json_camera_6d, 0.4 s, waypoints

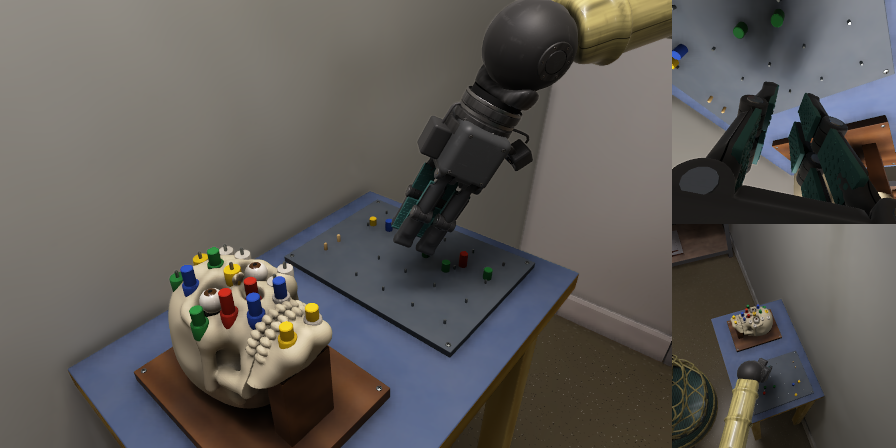R 99 5 585, -39 77 50, -2 54 -84, 23. Camera 414, -5 -84 -54
{"arm": {"position": [0.099, 0.005, 0.585], "rotation": [0.922, 0.337, 0.190, -0.022, 0.535, -0.844], "gripper": 0.023}}

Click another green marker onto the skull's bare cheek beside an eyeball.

{"arm": {"position": [0.133, 0.021, 0.629], "rotation": [0.924, 0.333, 0.187, -0.023, 0.538, -0.842], "gripper": 0.023}}
